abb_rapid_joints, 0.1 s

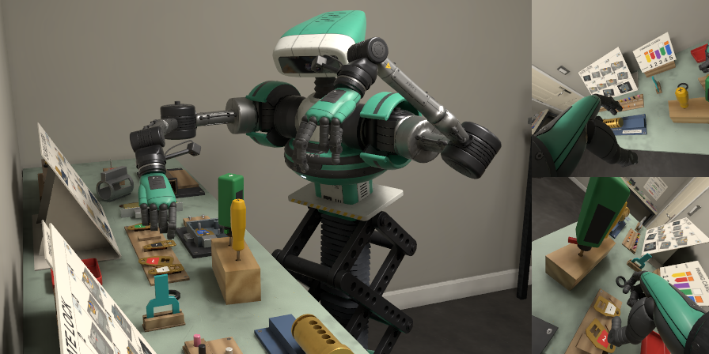R joints 101 19 -87 64 102 -58 -21, 635 19 87, 0 0 -100, 46 89 0, 29, tips 16 16 107, 16 78 108, 6 44 74, -10 40 66, -21 39 60. L joints 98 68 -48 98 77 -92 23, 538 363 292, 7 -1 -100, -100 1 -7, 82, tips 15 2 124, 24 -95 125, 6 -95 125, -10 -40 66, -22 -39 60. Torso joints 201. Base. Camera 1436 1102 577, -69 -67 -26, -69 72 -1
T_ROB_R: MoveAbsJ [101.5,19.4,-87.3,64.2,102.1,-58.2,-20.9], vmax, fine, tool0;
T_ROB_R: g_MoveTo 29.4;
T_ROB_R: Set_thumb [16.3,16.3,106.8];
T_ROB_R: Set_index [16.2,77.9,108.0];
T_ROB_R: Set_middle [6.3,43.6,74.3];
T_ROB_R: Set_ring [-10.0,40.4,66.2];
T_ROB_R: Set_little [-21.3,39.1,59.6];
T_ROB_L: MoveAbsJ [98.0,68.4,-48.3,97.6,76.6,-92.3,23.1], vmax, fine, tool0;
T_ROB_L: g_MoveTo 81.7;
T_ROB_L: Set_thumb [15.3,1.8,124.5];
T_ROB_L: Set_index [23.6,-94.9,125.4];
T_ROB_L: Set_middle [6.4,-95.0,125.1];
T_ROB_L: Set_ring [-10.2,-40.1,65.9];
T_ROB_L: Set_little [-21.7,-38.8,59.5];
Set_torso [200.9];
Set_base [0.0,0.0,0.0];

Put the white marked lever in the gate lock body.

T_ROB_R: MoveAbsJ [98.8,17.7,-87.1,61.7,101.3,-56.4,-23.5], vmax, fine, tool0;
T_ROB_R: g_MoveTo 29.6;
T_ROB_R: Set_thumb [16.6,15.6,106.9];
T_ROB_R: Set_index [16.2,78.1,108.0];
T_ROB_R: Set_middle [6.3,43.6,74.6];
T_ROB_R: Set_ring [-10.3,40.2,65.5];
T_ROB_R: Set_little [-21.3,39.3,59.2];
T_ROB_L: MoveAbsJ [98.0,68.4,-48.3,97.7,76.6,-92.3,23.2], vmax, fine, tool0;
T_ROB_L: g_MoveTo 81.8;
T_ROB_L: Set_thumb [15.4,1.6,124.5];
T_ROB_L: Set_middle [5.9,-95.5,125.2];
T_ROB_L: Set_ring [-10.3,-40.1,65.4];
T_ROB_L: Set_little [-21.2,-39.3,59.1];
Set_base [-0.1,0.1,0.0];
